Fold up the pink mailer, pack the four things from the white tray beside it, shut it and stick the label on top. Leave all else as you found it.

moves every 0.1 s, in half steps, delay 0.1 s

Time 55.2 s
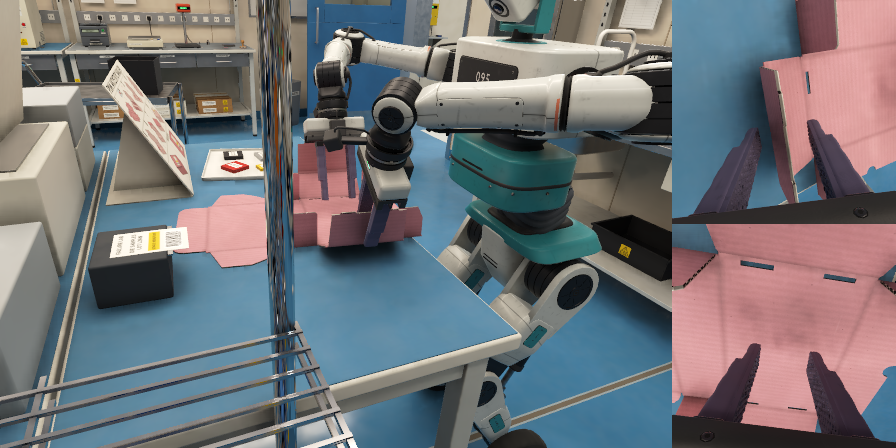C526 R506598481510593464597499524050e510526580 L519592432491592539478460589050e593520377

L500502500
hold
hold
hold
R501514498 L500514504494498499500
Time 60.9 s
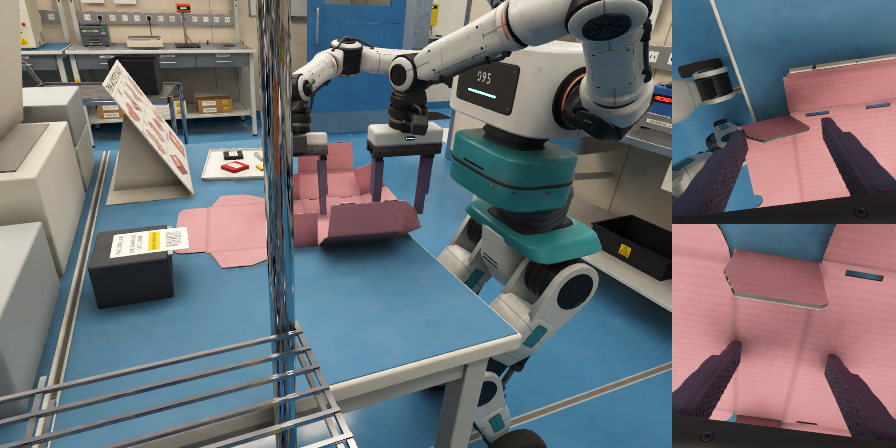C526 R486603472508593465597500524089e508531564 L534590452501600506403502476080e580493397

L433498482
L450506485
L473510492
L508502502e511486501
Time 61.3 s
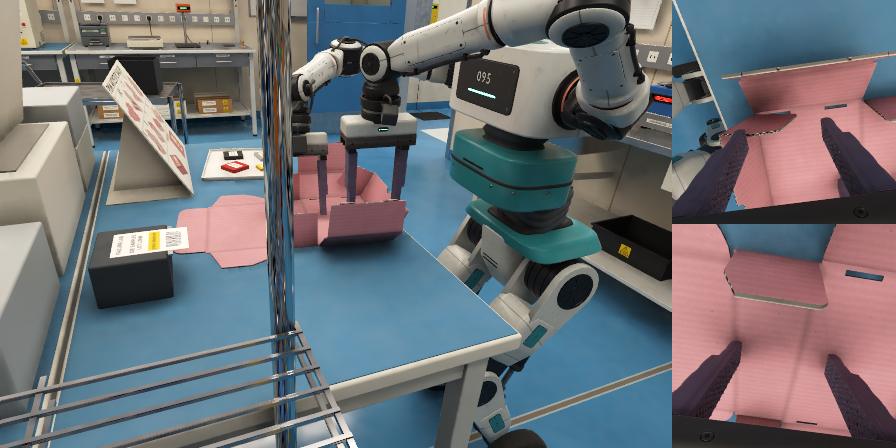C526 R486603472508593465597500524089e508531564 L522586449501600506403502476079e576496399

L540498508
L559502515
L563510521500500504500
L548514543499500515500
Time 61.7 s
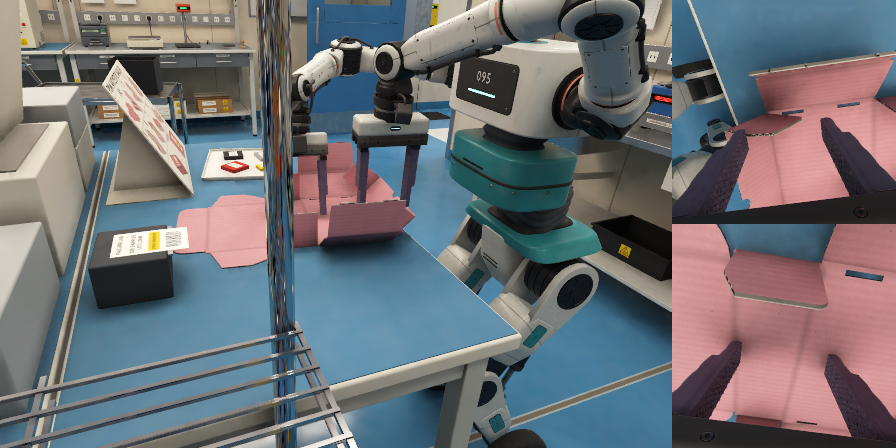C526 R486603472508593465597500524089e508531564 L529586451499600505403500476078e580493398

L526516567501498527500e505460536
L509526593503496532500
L497538609504496533500
L487542611507496532500
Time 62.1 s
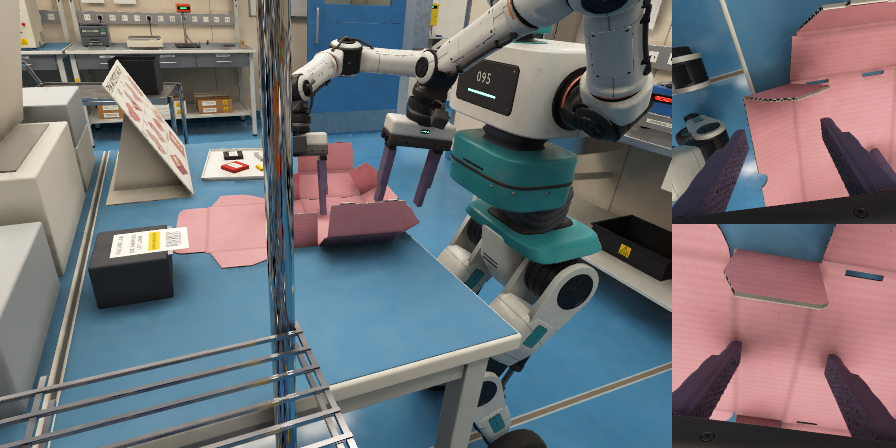C526 R486603472508593465597500524089e508531564 L537590465481598505405482474078e581485406

L479540601508496530500
L474524565508498521500
L471502528507498514500
L472486502507498508500
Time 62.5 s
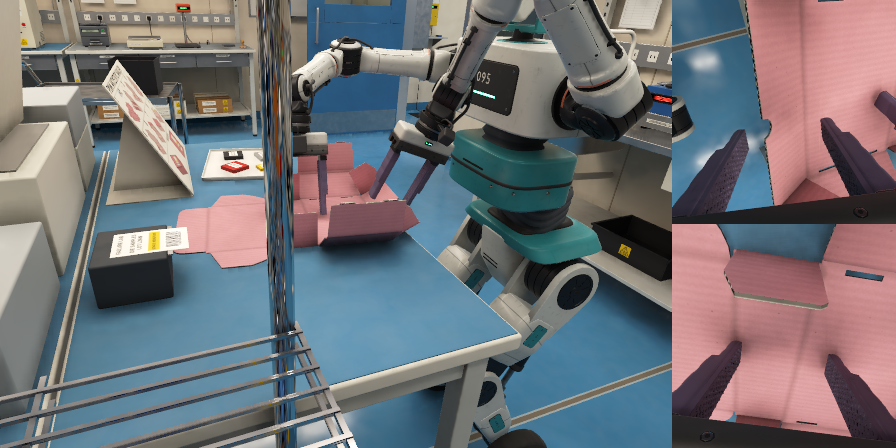C526 R486603472508593465597500524089e508531564 L534598485460591508411464471078e569482429

L478480496509500504500
L475476493510502498500
L471478491510502494500
L465484490511504490500
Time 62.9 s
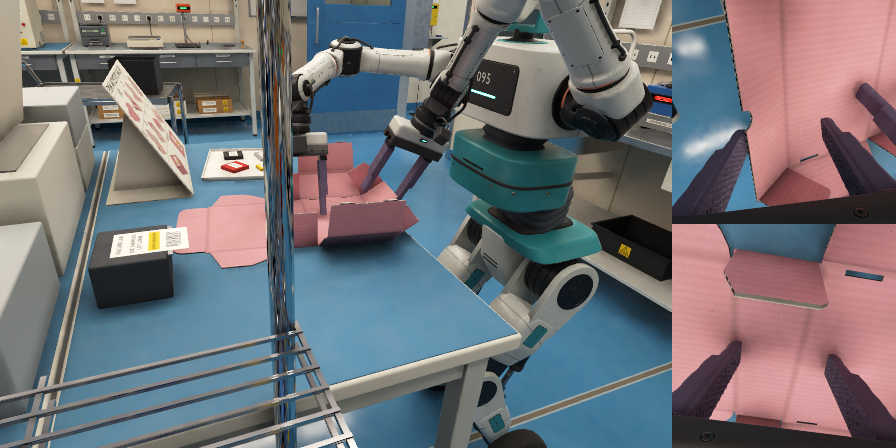C526 R486603472508593465597500524089e508531564 L529594486458590514412464469078e571482424

L459492489514506484500
L456502490516508476500
L456514490515510472500
L460524492513510468500
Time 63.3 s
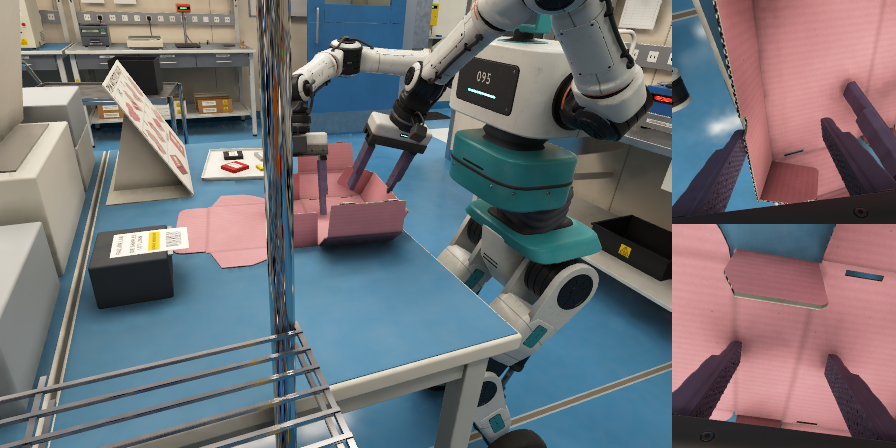C526 R486603472508593465597500524089e508531564 L522592484471592525407478470079e571488412

L468526494510510469500
L481518498507508481500
L492508498503502495500
hold
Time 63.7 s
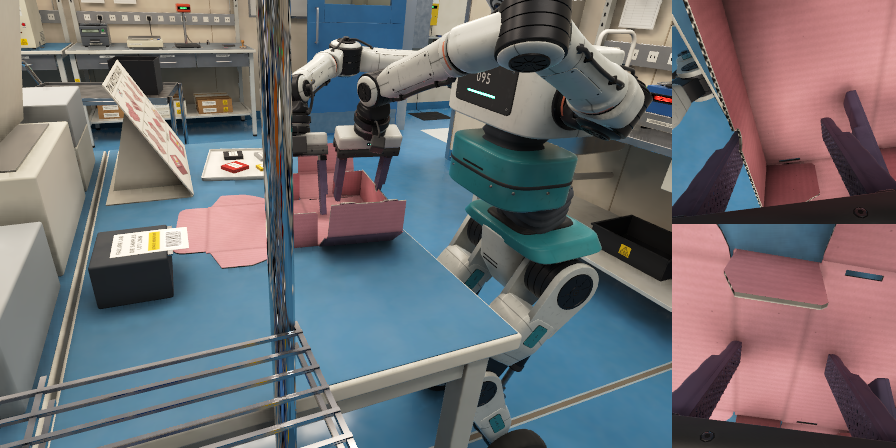C526 R486603472508593465597500524089e508531564 L516596483492594533403500476079e564505406

hold
hold
L501504498500500500460
L507504499500500500460
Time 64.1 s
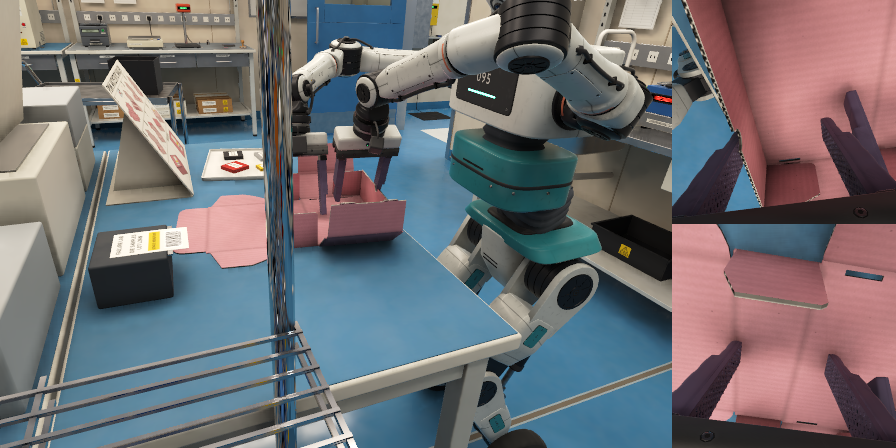C526 R486603472508593465597500524089e508531564 L516596483492594533403500476078e564505406

L517502501500500500460
L524502505500500500460
L524502505500500500460
L524502505498500499461
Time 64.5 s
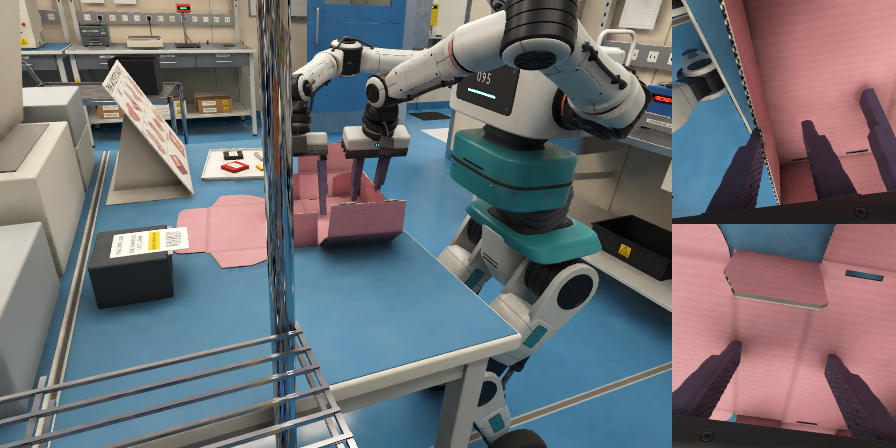C526 R486603472508593465597500524089e508531564 L522596485492594534403500476029e566503405

L514502502e505486504
L503502499e503490504
L503504499e501494503
L503508499e498498504
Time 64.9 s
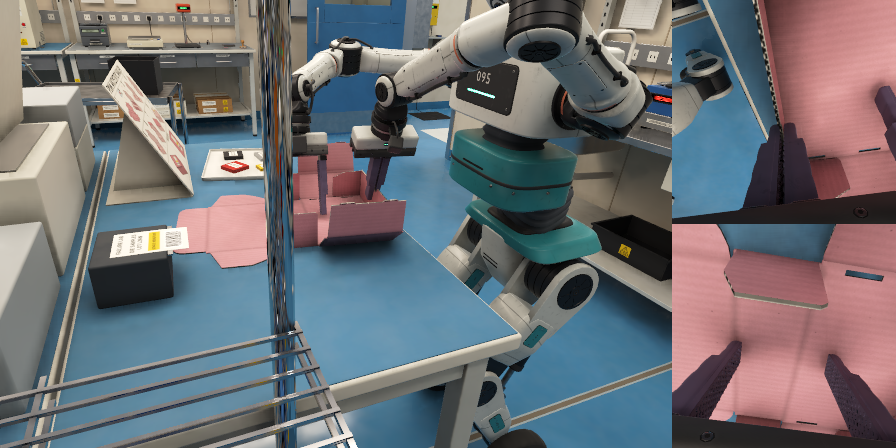C526 R486603472508593465597500524089e508531564 L525596485491594533403499476002e567501405

hold
hold
R506486505504500500497 L503516499
R506440511506500501500 L503522499
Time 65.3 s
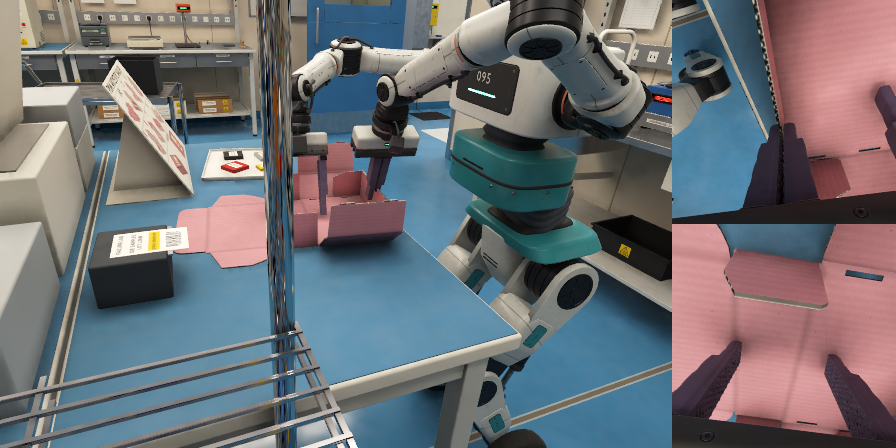C526 R486603472509594466597500524090e508531564 L525596485491594533403499476002e567500406

R498408532511500505500 L503524499
R496414565523498507500
R487432584530500507500
R474452587529500505500e512452512
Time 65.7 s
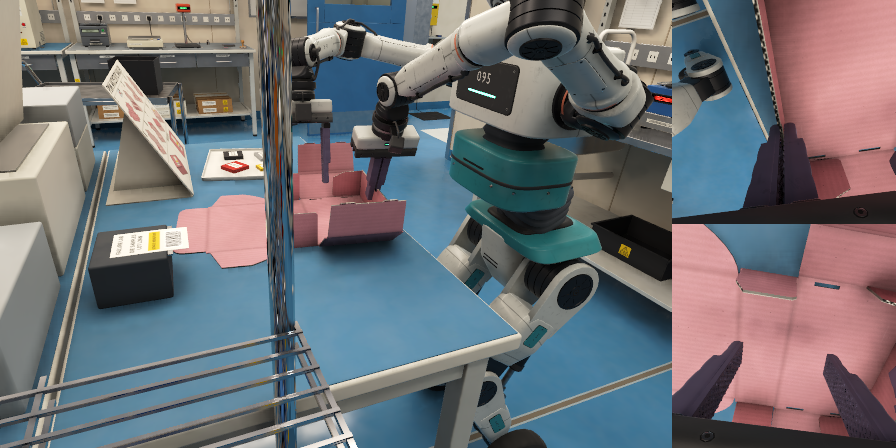C526 R486585482505597478597501524086e509520567 L525596485491594533403499476002e567500406

R453498571519500502500
R441542545509500500500
R458566524
R486566507
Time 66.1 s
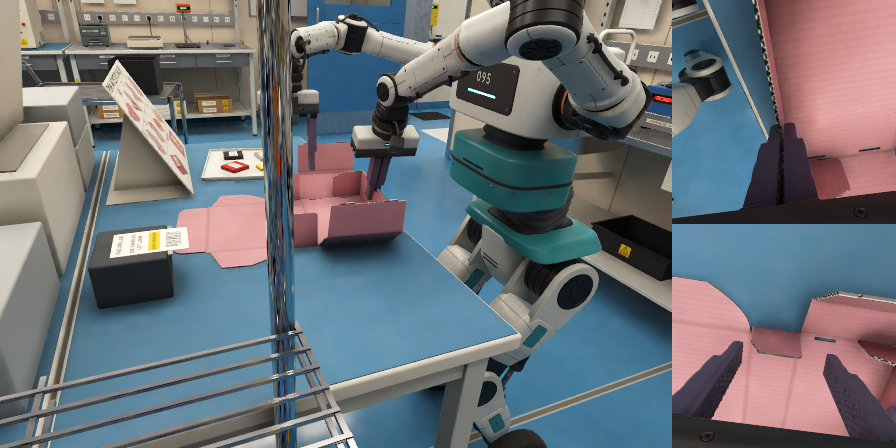C526 R477587496503599489597499524086e510517569 L525596485491594533403499476002e567500406

R509542504
R520514505
R523496507
R527490508500500500500
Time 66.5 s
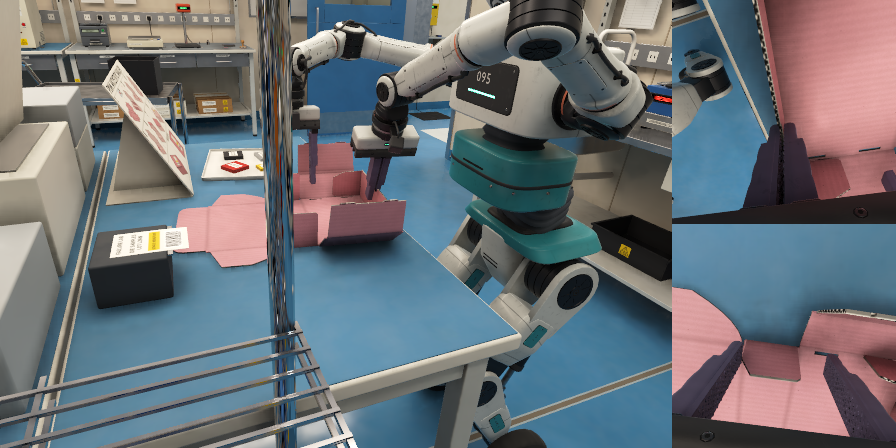C526 R479594497503599489597500524087e509521571 L525596485491594533403499476002e567500406

R533486509
R540482510
R548486511
R551492513
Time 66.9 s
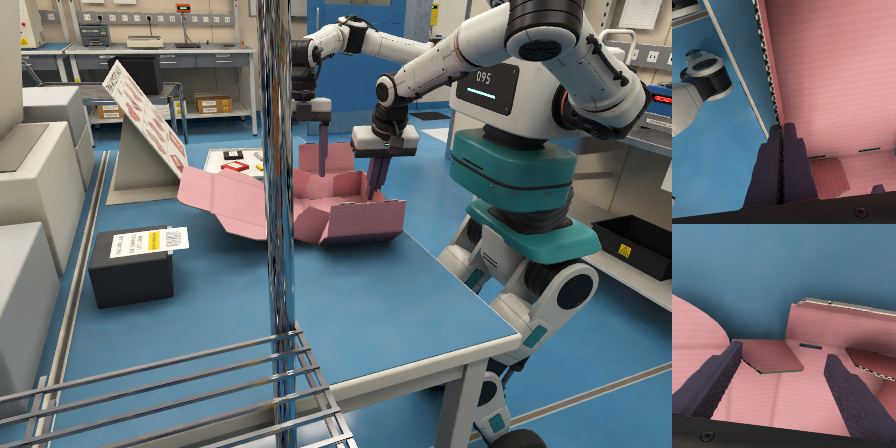C526 R485589498500599488597503524087e511518576 L525596485491594533403499477002e567500406

R553498514
R554506517e506490516
R552514516
R549518514
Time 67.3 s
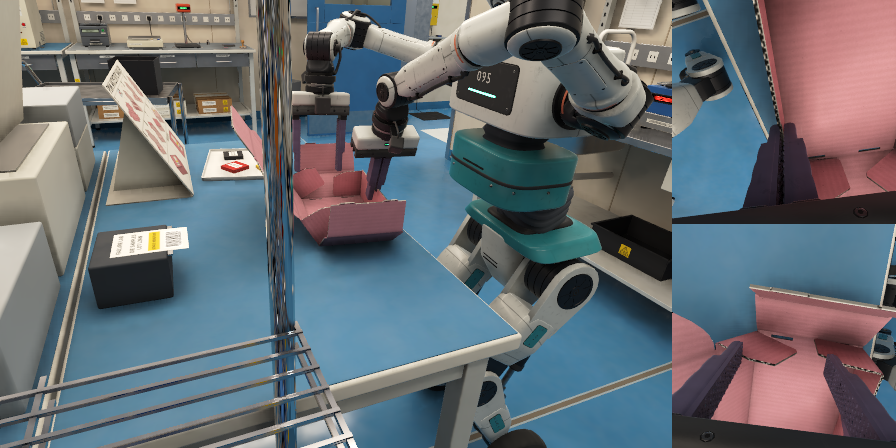C526 R495587501500599488597503524087e513515581 L525596485491594533403499477002e567500406

R541522512
R532522511
R518520509
R514524507
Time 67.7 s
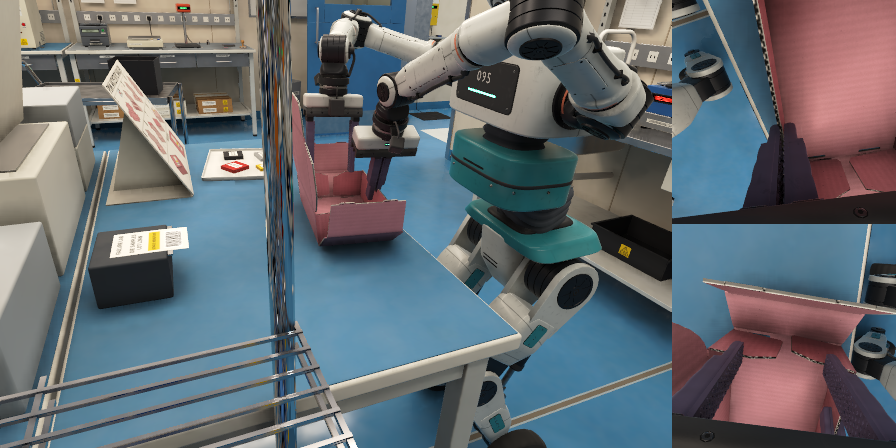C526 R502588502500599488597503524085e514514584 L525596485491594533403498477002e567500406

hold
R511524505
hold
hold
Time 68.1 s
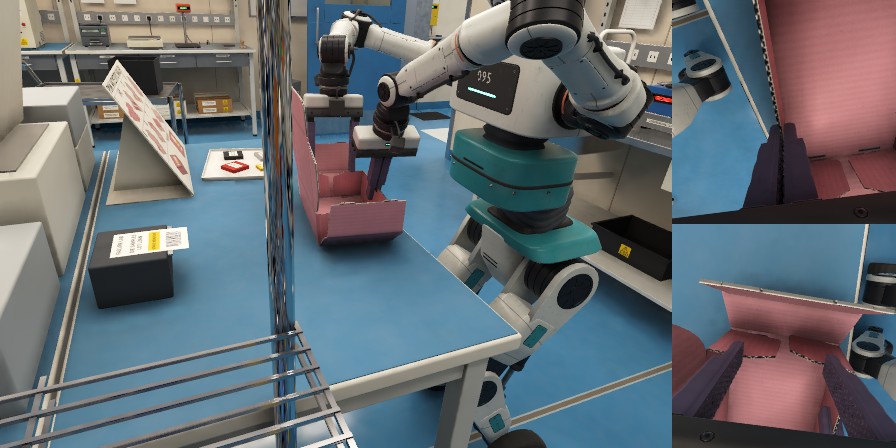C526 R502588502501599488597502524085e513515584 L525596485490594533403498477002e567500406

L497502501500500500500
hold
hold
hold
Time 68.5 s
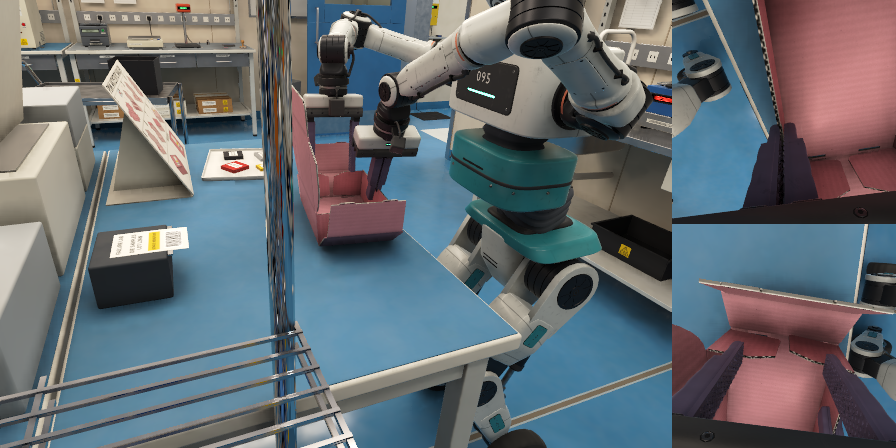C526 R502588502501599488597502524085e513515584 L525596485490594533403498477002e567500406

L498500499500500500500
hold
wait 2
R509524504 L498500499501500498540
L498500499501500498540
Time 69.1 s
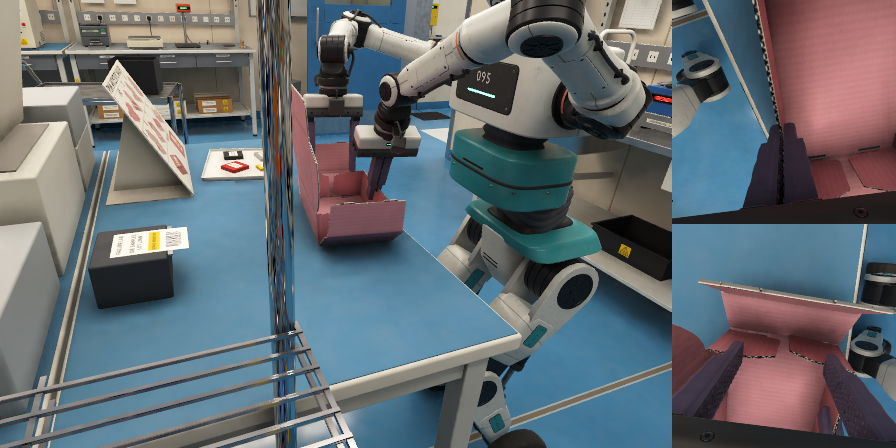C526 R502588502502599488597501524085e513515584 L525596485489594533403497477002e567499406

L498500499501500498540
L499502502501500498537
L499502502
hold
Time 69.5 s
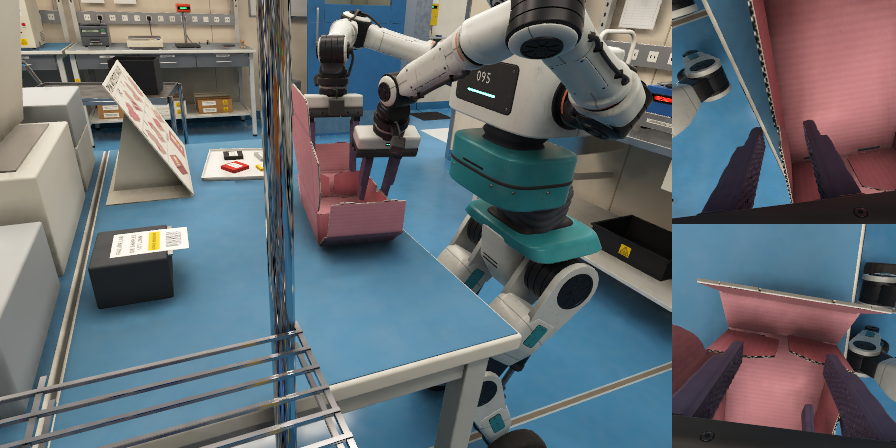C526 R502588502503599489597500524086e513515584 L525596485490594533403498477042e567500406

hold
hold
L501492494499500497500
R507526503 L504460473499504497500
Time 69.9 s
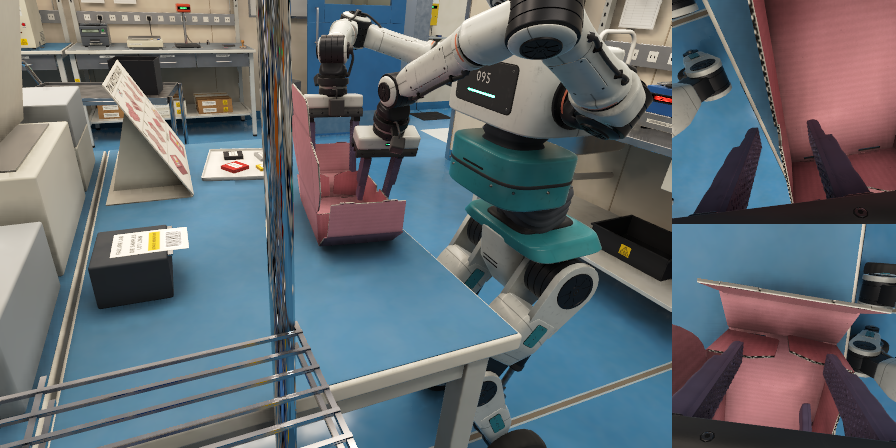C526 R502588502503599489597500524086e513515584 L525596486490594533403498477050e567500406

R507528503 L504432449499512502500
R507530503 L502430426498534510500
R505532503 L499440409496552518500
R505534503 L493448402495560520500
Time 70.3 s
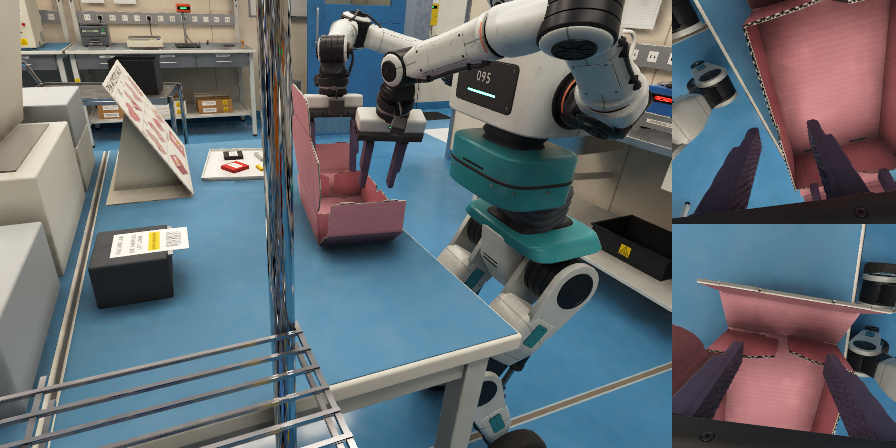C526 R503588502503599488597500524085e513515584 L526584475491594533401495489050e576500396

R507536503 L491454401492564521500e553524452
R507538503 L493458402492564521500e548520463
L493460402492564521500e547522467
L494472400492564521500e540526470
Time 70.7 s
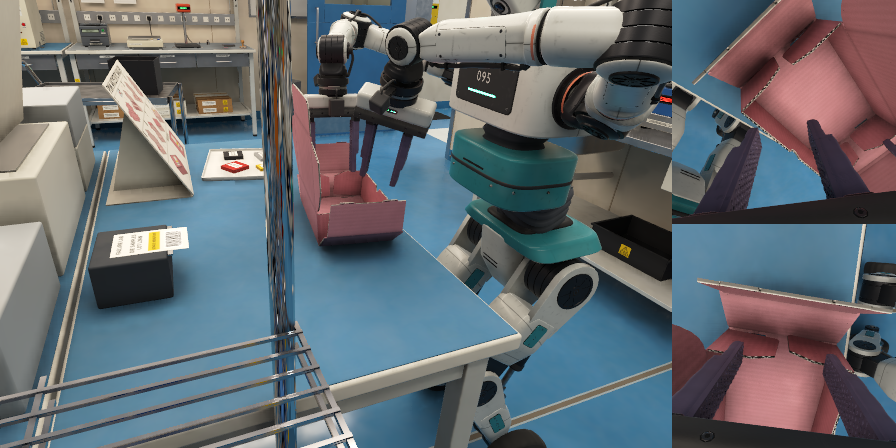C526 R503588502503599488597500524085e513515584 L525573453491594534409479536050e589505384

L494484400492564521500e534528474
L494494400492564521500e530528479
L494508404492562521500e526528481
L493540415493558519500e521534483
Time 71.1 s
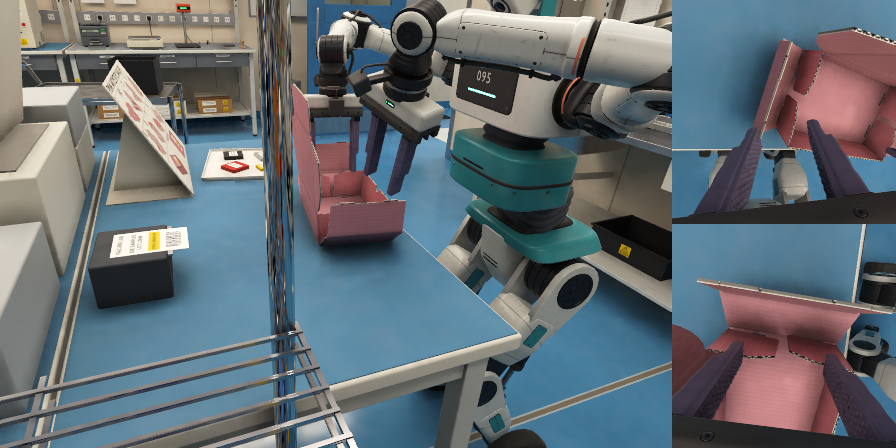C526 R503588502503599488597500524085e513515584 L524568432492594534441468574050e597511378

L491570438494550517500e510536487
L487596481495532511500e497536492
L486600516497514505500e483530499
L491564518
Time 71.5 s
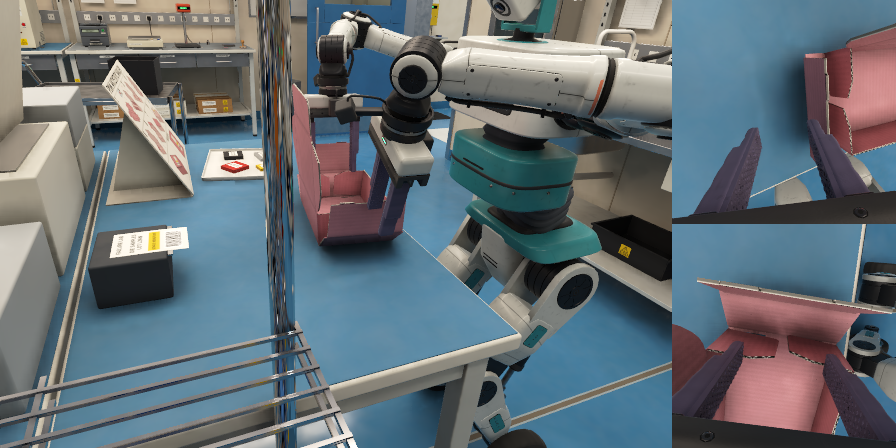C526 R503588502503599488597500524085e513515584 L523581419492594534476466591050e600519375

hold
L497500501500500500500
hold
L495502506502500501500
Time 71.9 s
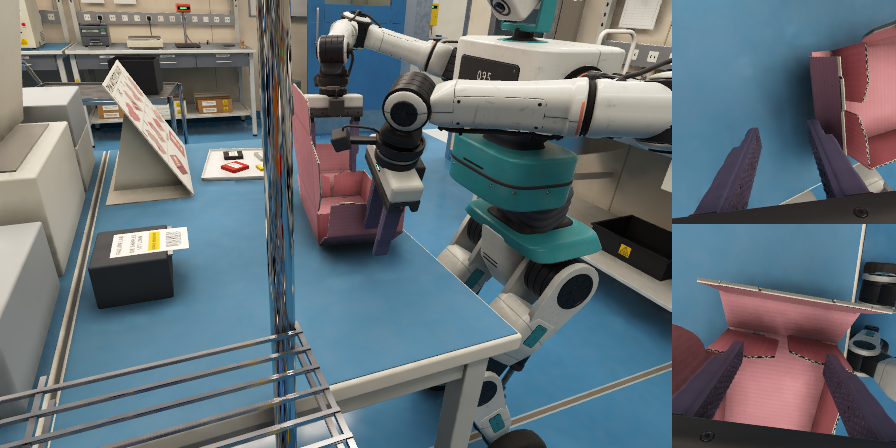C526 R503588502503599488597500524085e513515584 L522589421492594533478466591050e598521375

L488504530512500503500
L484504552522500506500
L482502562526500506500
L483500565526500506500
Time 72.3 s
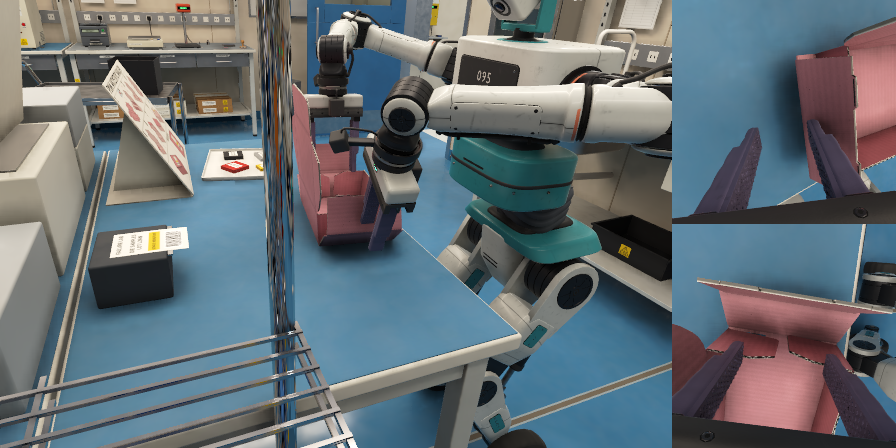C526 R503588502503599488597500524085e513515584 L520589428490591541479458588050e597523375

L482496562524500505500
L484494559518500504500
L484498552e478492509
L487500547496500498500e468478516
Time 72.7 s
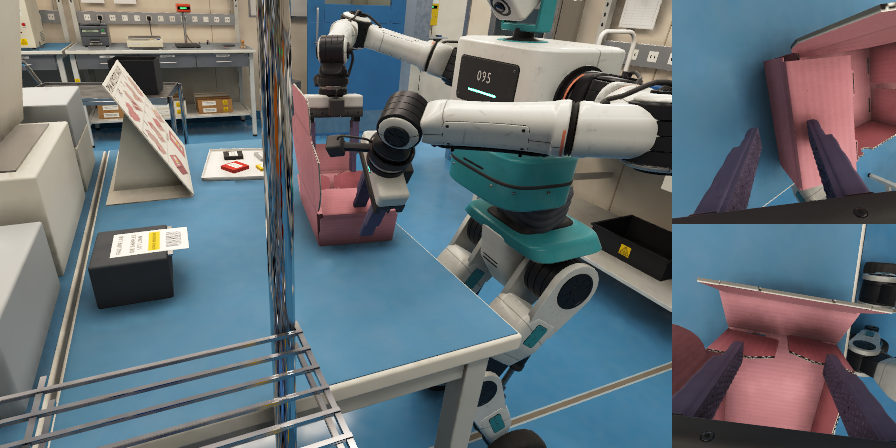C526 R503588502503599488597500524085e513515584 L517588441486582556481442579050e595527375

L488502539478500494500e452468526
L489506532463500489500
L492512523450500488500
L496518509442500486500
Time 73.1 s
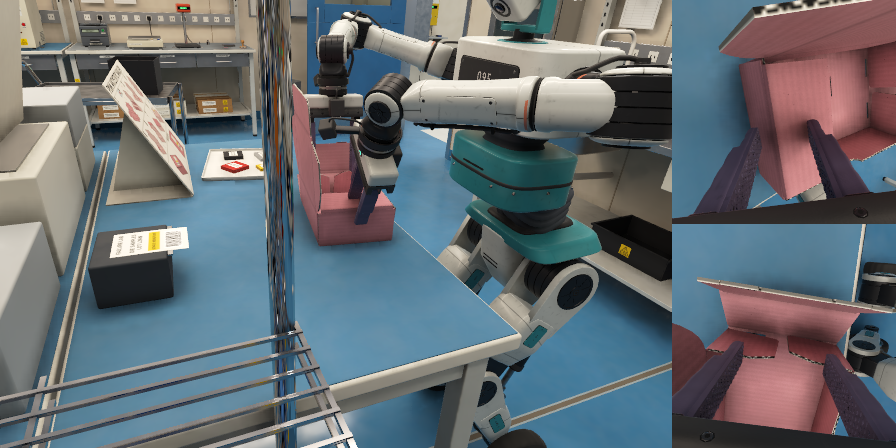C526 R503588502503599488597500524085e513515584 L515588450490589544479455587050e585520381

L496524503447500486500
L496528498457500489500e437464572
L497534496472500494500e459482549
L498536495486500496500
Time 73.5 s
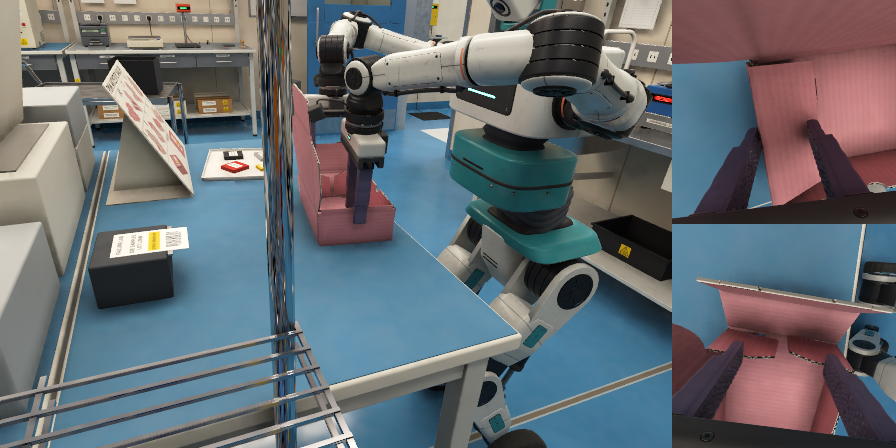C526 R503588502503599488597500524085e513515584 L514593452499600506477494597050e569509397

L502534492495500497500
L501530489
L501528487496500498500
L501524483494500499500
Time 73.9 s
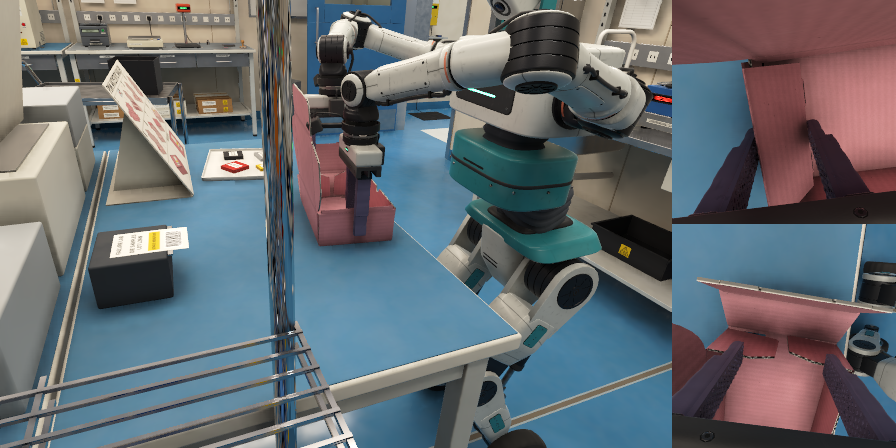C526 R503588502503599488597500524085e513515584 L515599450500600500476500597050e566511400

L501514483494500499500
L501506487
L501504489
hold
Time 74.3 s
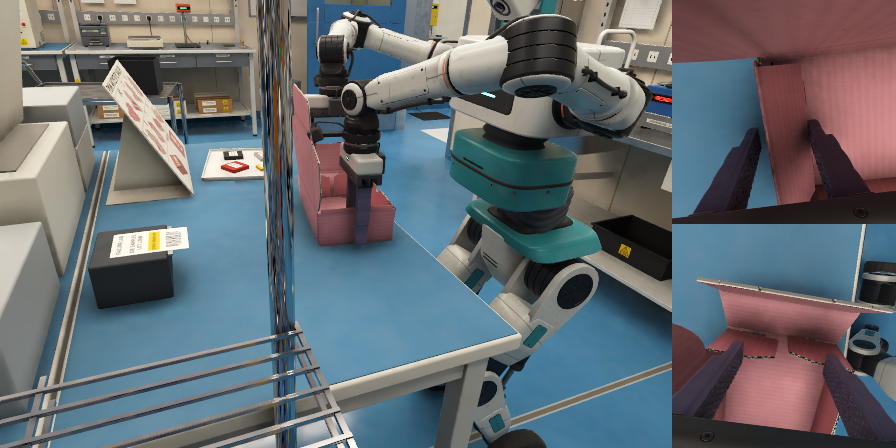C526 R503588502503599488597500524085e513515584 L515602448500600496477504597051e566511400

hold
hold
hold
hold
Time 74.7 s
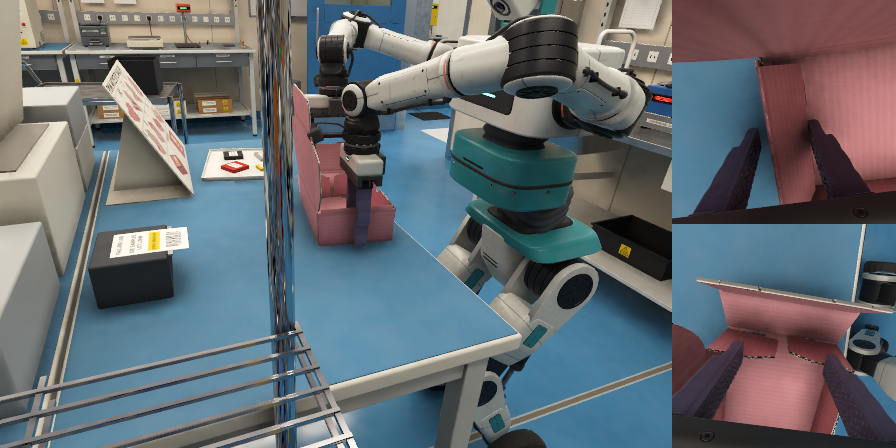C526 R503588502503599488597500524085e513515584 L515603448500600496477504597051e566511400

L501502494498500499460
L500502496498500499460
L498502495499500497460
L499502493499500497463
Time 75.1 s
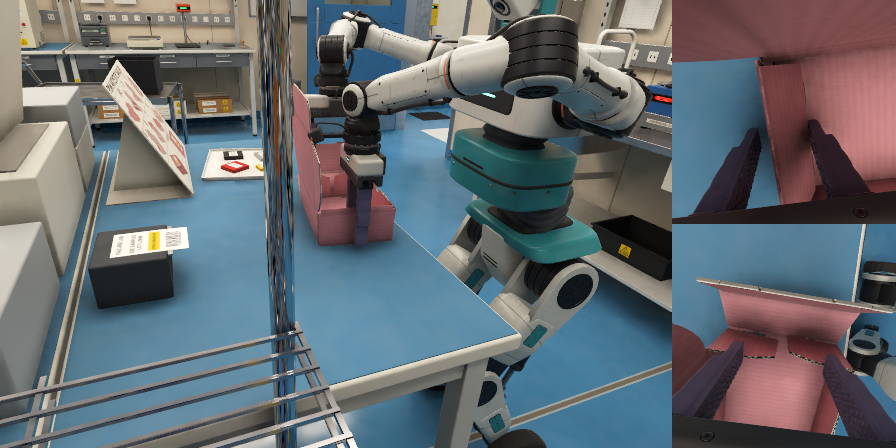C526 R503588502503599488597500524085e513515584 L515603448500600496477504597045e566511400

hold
hold
L496500503
hold
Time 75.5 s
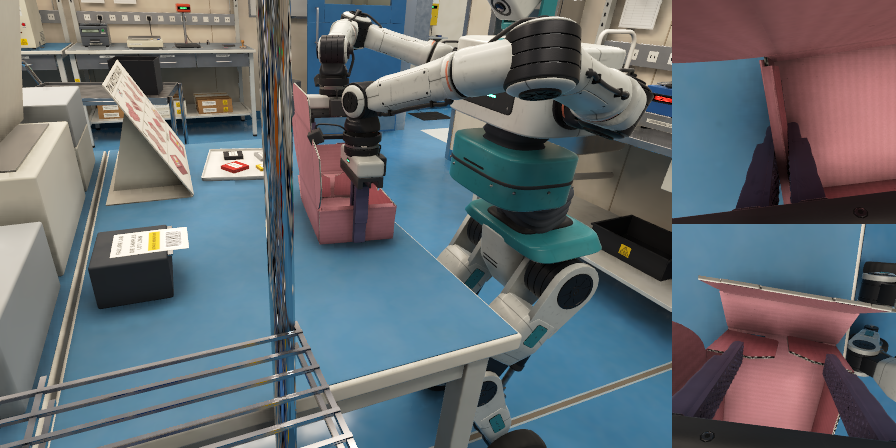C526 R503588502503599488597500524085e513515584 L516603446501600497477503597009e566512399

L496502503498500499497
hold
hold
hold
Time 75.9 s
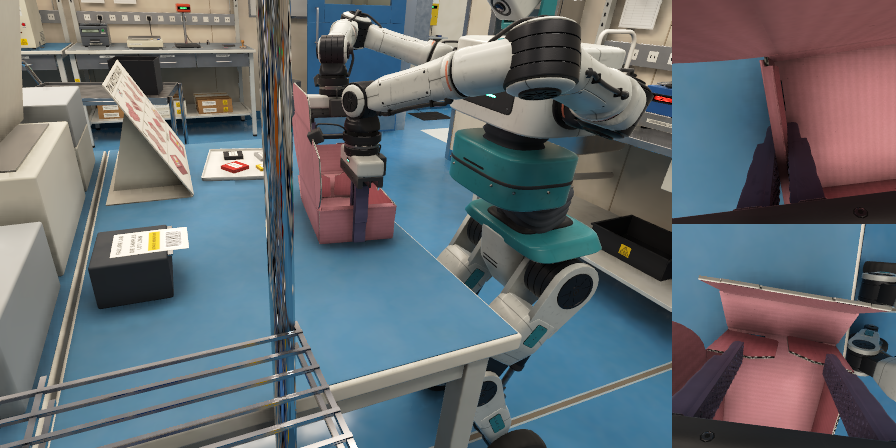C526 R503588502503599488597500524085e513515584 L516603446501600496477504597008e566512399

L496508505500498500500
L496514505502498501500
L496518505502500501500
L496520505502500501500
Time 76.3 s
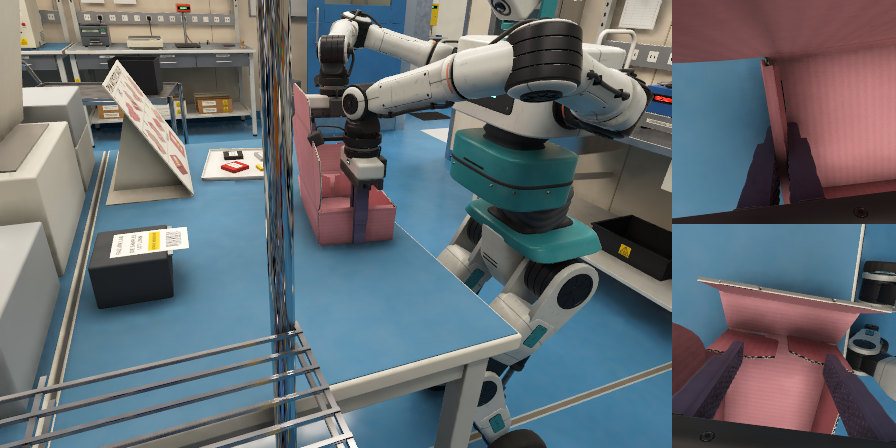C526 R503588502503599488597500524085e513515584 L516604446500600498477502597009e567513398

L496520503
L496522503500498500500
hold
hold
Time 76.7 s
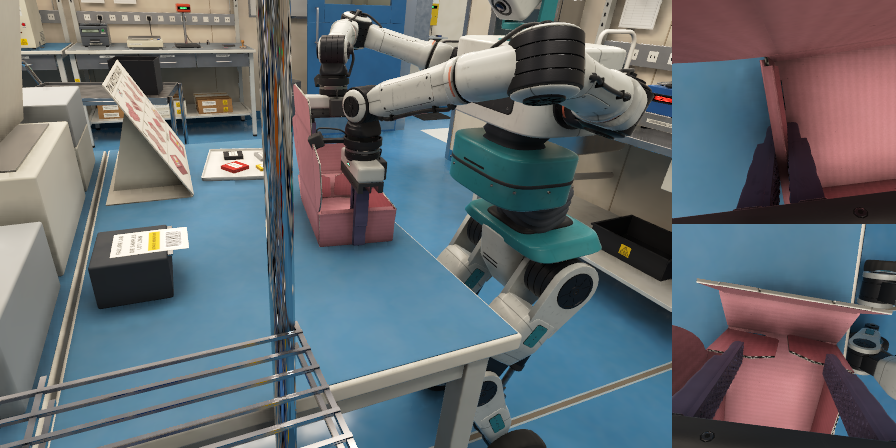C526 R503588502503599488597500524085e513515584 L516604446500600500477500597008e567513398

L496504500500500500500
hold
hold
hold
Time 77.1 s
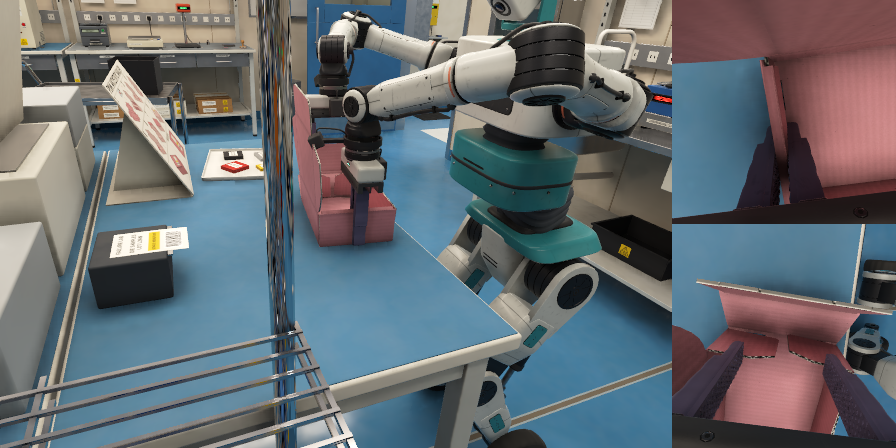C526 R503588502503599488597500524085e513515584 L516604446500600500477501597008e567513397

L497502501
hold
hold
hold
L498502499500500500522
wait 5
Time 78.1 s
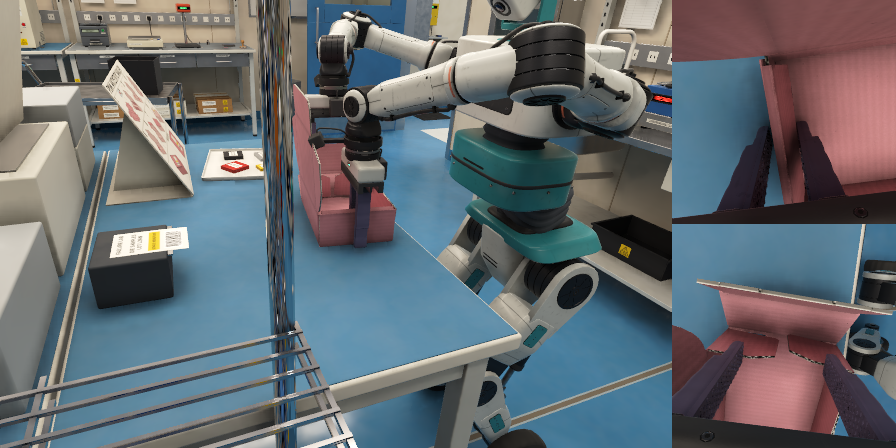C526 R503588502503599488597500524085e513515584 L516604446500600500477500597031e567513397

L496500500
L495488502496498498500
L496478503492498498500
L496484503
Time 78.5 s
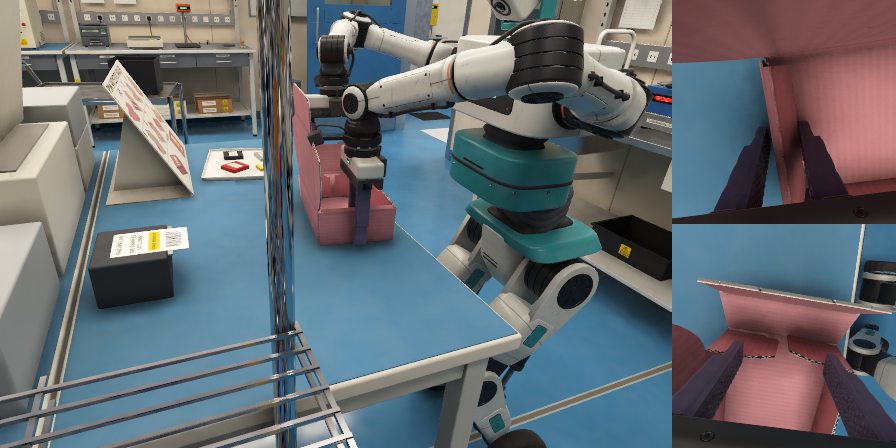C526 R503588502503599488597500524085e513515584 L516602447500600498476502597031e567513398

L497496501
hold
hold
hold
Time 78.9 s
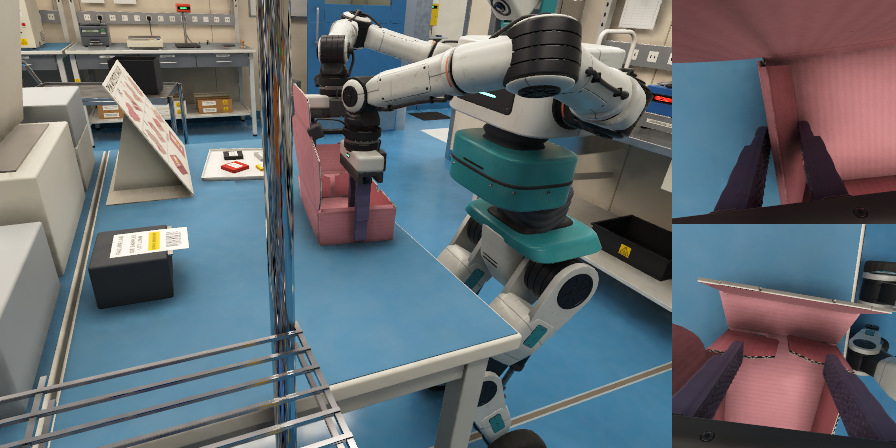C526 R503588502503599488597500524085e513515584 L516601447500600496476504597031e566511399

hold
hold
L496504498
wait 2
L496502500498500499476
hold
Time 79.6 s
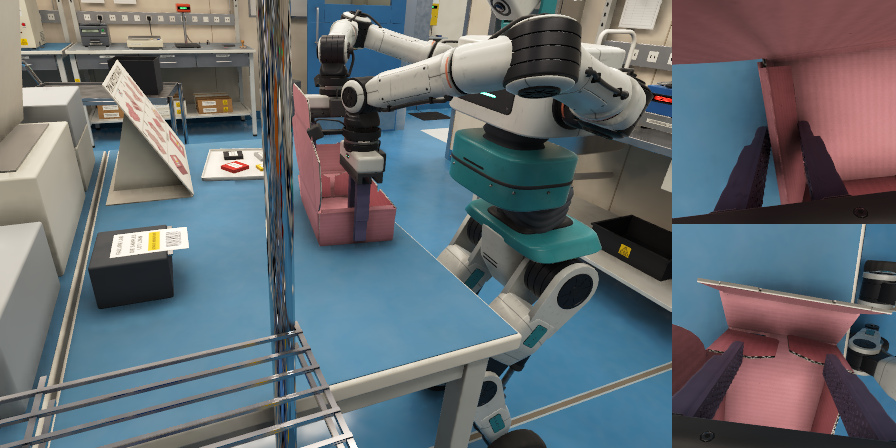C526 R503588502503599488597500524085e513515584 L515601447501600496476504597031e566511399

hold
hold
hold
hold
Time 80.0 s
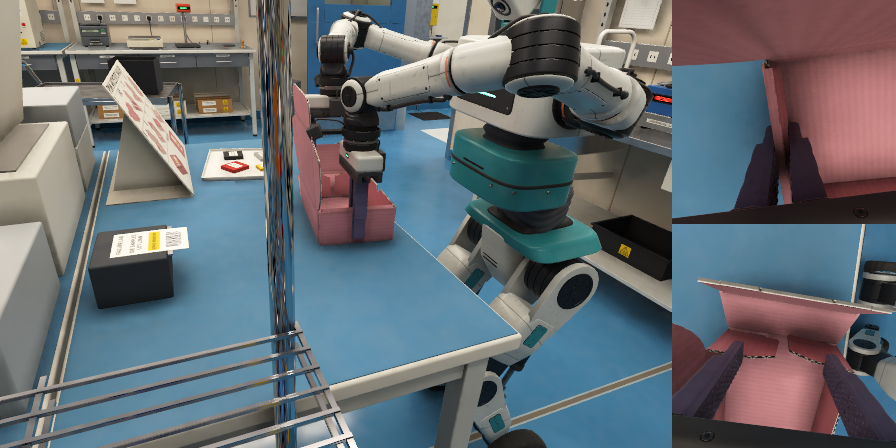C526 R503588502503599488597500524085e513515584 L515600446501600496477504597009e566511400

L498506504
hold
L498506504496500498497
hold
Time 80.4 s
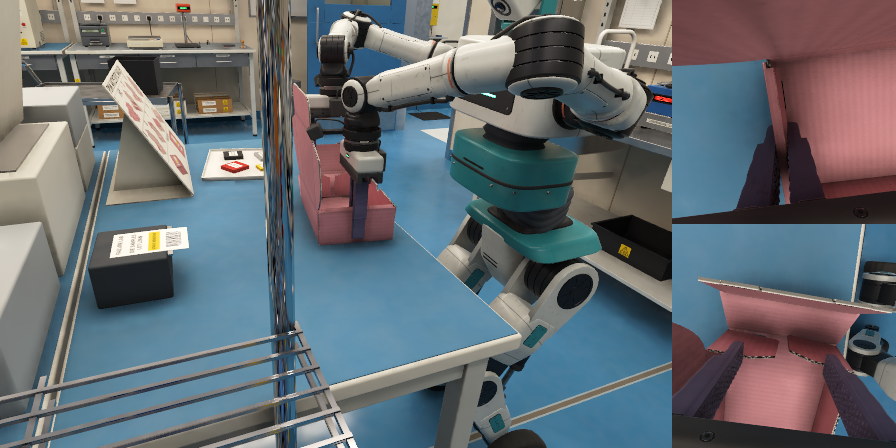C526 R503588502503599488597500524085e513515584 L515601446500600497477503597009e567511399

hold
hold
hold
hold
L498516504498498499500
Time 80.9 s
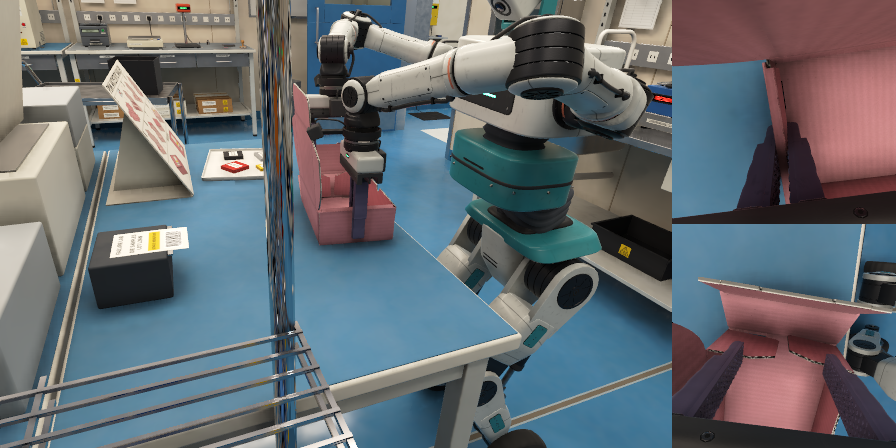C526 R503588502503599488597500524085e513515584 L515601446500600497477503597008e567511399

L498528504500498500500
L498534504500500500500
L498544504500500500500
L498550504
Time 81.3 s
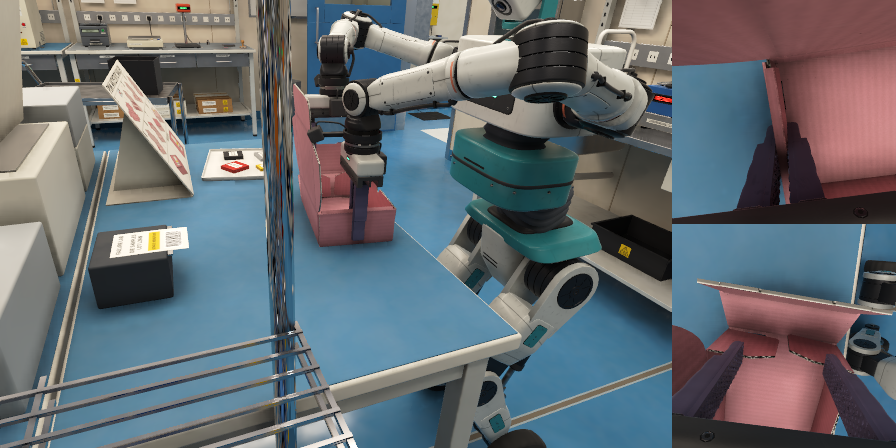C526 R503588502503599488597500524085e513515584 L515602446499600499477500597009e567513397

L498550504501498498500
L498548504
hold
L500542504
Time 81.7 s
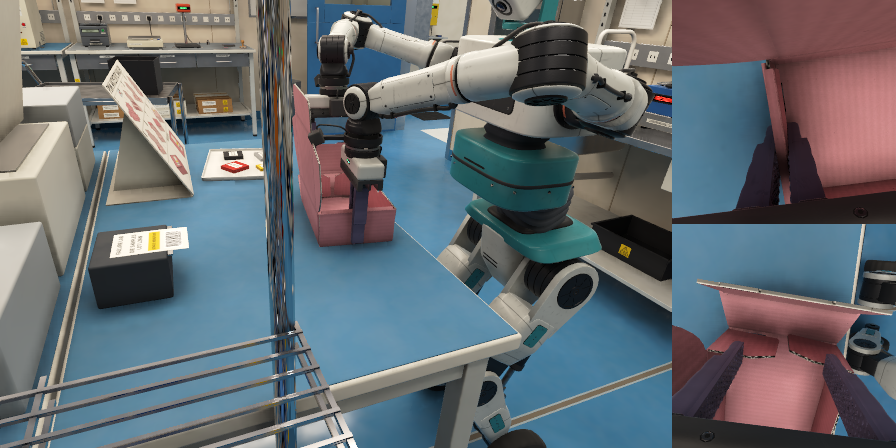C526 R503588502503599488597500524085e513515584 L515603446499600499477500597009e567514397

hold
L494504499501500498500
L494504499501500498504
hold
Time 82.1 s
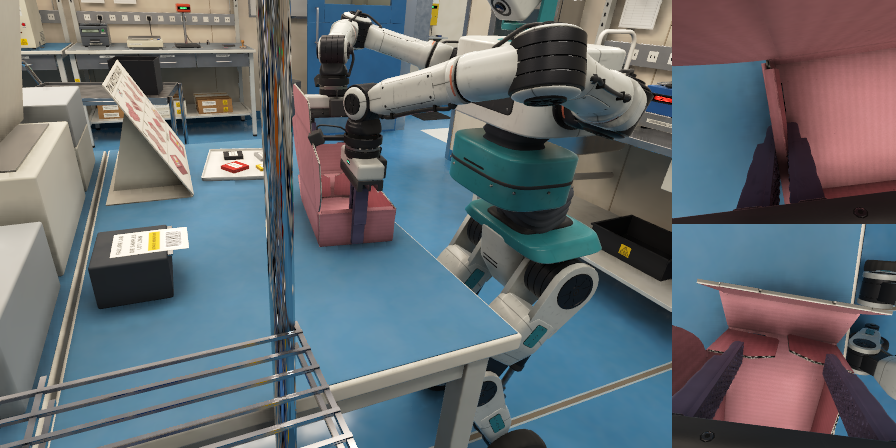C526 R503588502503599488597500524085e513515584 L515603446498600499477501597008e567513397

hold
hold
L498502499500500500500
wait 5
L498502499
hold
L498502499500500500522
hold
hold
